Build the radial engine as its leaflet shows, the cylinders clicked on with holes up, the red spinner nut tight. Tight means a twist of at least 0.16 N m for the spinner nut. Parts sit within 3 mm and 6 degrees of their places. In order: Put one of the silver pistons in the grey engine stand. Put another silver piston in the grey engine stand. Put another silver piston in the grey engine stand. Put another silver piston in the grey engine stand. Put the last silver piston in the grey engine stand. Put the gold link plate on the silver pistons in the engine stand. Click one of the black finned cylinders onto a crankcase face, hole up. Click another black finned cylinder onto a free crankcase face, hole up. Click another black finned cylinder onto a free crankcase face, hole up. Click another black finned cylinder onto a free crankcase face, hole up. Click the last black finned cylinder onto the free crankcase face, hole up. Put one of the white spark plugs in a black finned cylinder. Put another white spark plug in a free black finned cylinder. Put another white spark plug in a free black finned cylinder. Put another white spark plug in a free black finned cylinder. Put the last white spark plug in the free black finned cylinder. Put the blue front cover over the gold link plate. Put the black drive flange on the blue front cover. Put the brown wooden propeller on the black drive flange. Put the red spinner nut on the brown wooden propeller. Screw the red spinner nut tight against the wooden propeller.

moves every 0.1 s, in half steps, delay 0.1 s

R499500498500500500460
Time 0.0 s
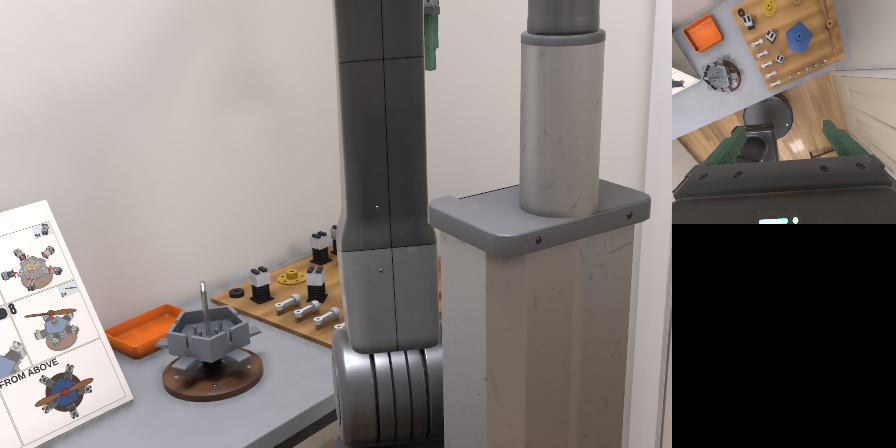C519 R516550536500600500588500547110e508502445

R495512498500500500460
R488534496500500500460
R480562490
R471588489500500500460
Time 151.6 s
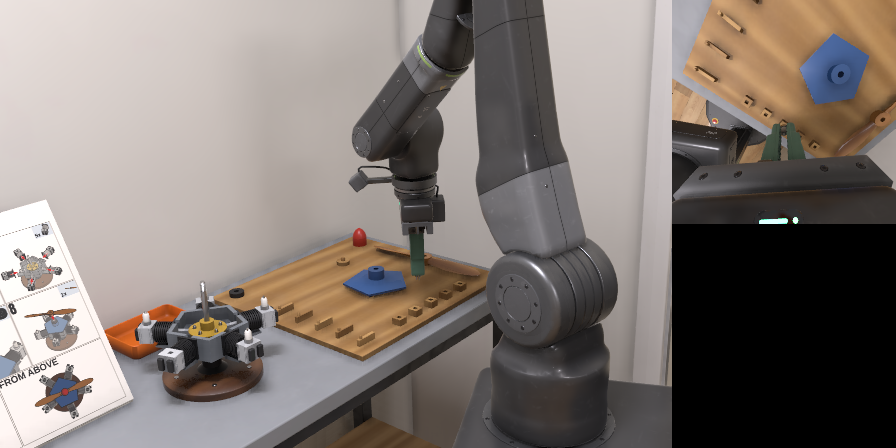C519 R523634566501600501503499600008e545505510

R401480425
R401478425
R401478425
R403480425
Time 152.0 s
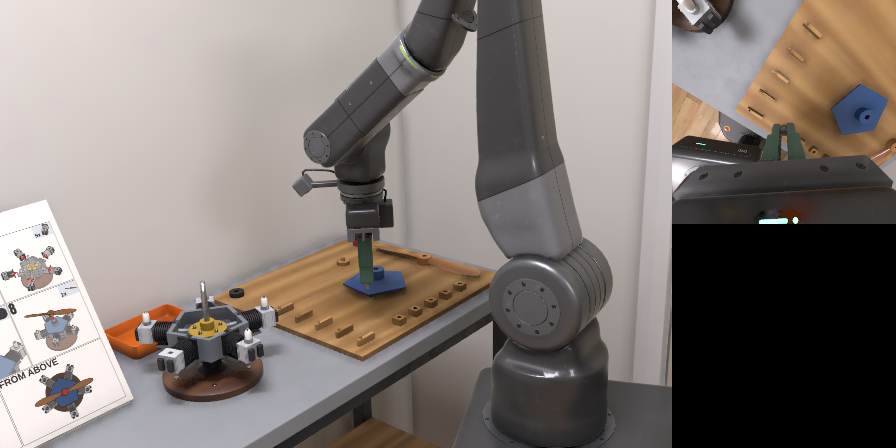C519 R502630550501600501503499600008e543504502

R403480425
R401480425
R401480425
R401480425
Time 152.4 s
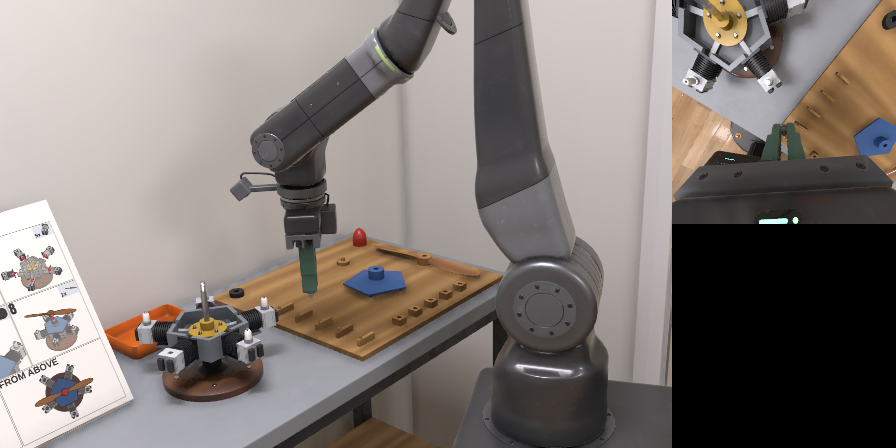C519 R481625535501600501503499600008e539505498

R401480425
R401480427
R405484430
R410490433
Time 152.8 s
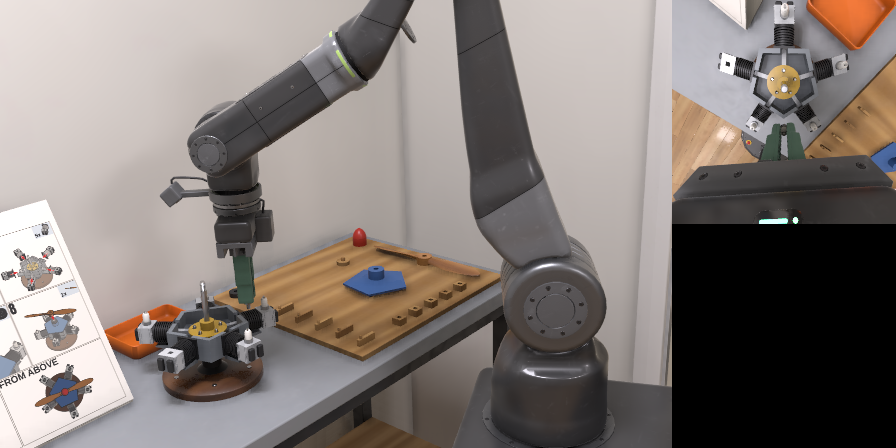C519 R463622521501600501503499600008e529507494

R416500437
R426512444
R448524461
R470530477
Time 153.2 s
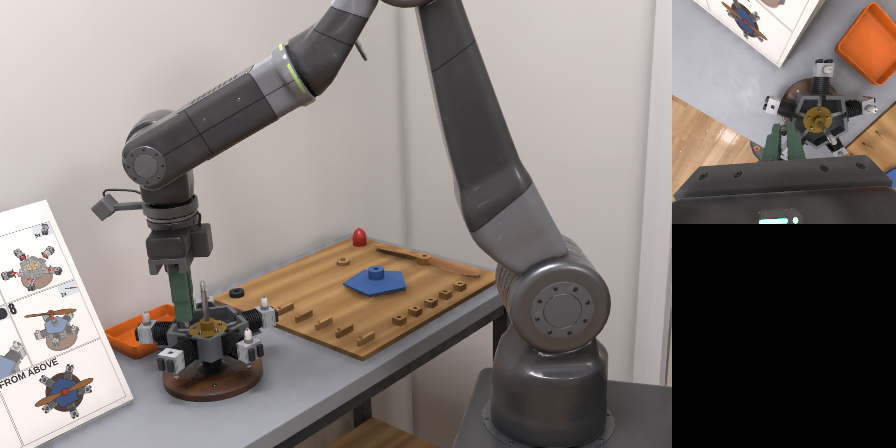C519 R442621505501600501503499600008e517511490

R488520491
hold
R503500501
hold
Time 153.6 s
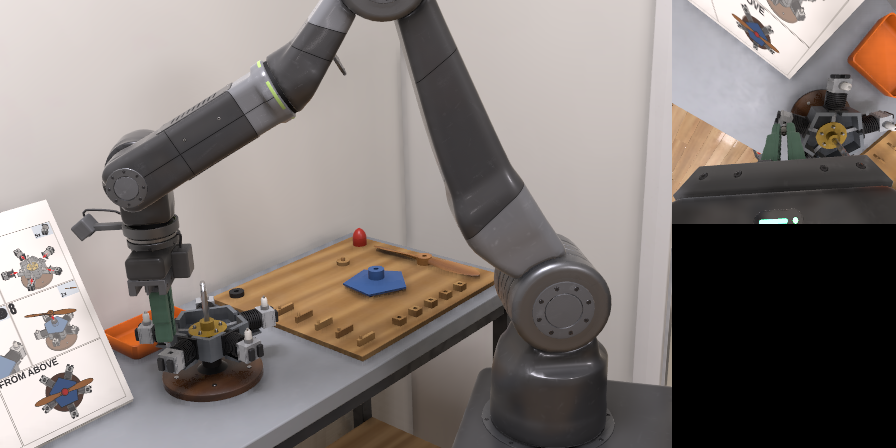C519 R438626502500600500503500600008e512513489

hold
hold
R503498501
R505498502
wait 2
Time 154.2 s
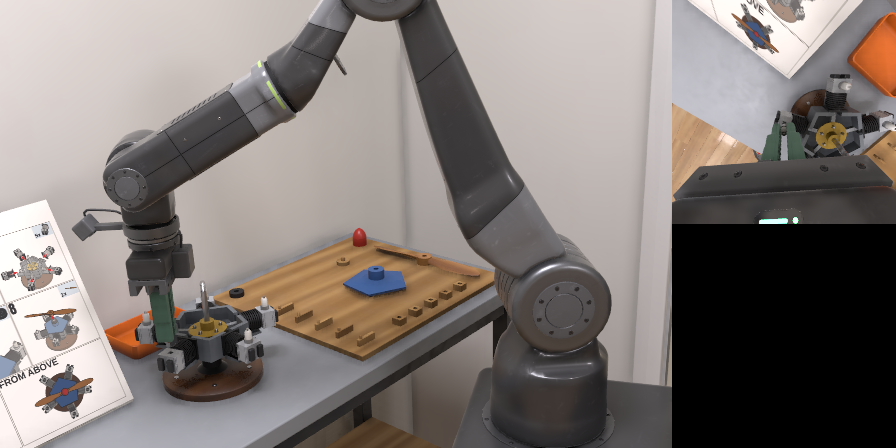C519 R438626503500600500503500600008e512513489

hold
R502502499
R502508499499500503500
R502512499
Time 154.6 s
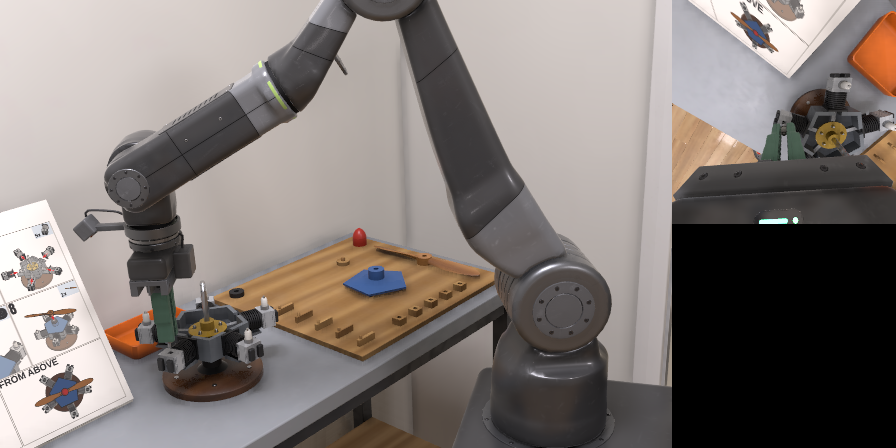C519 R438626503500600500503500600008e512513489

R503512501
R503514501
R503514501
hold
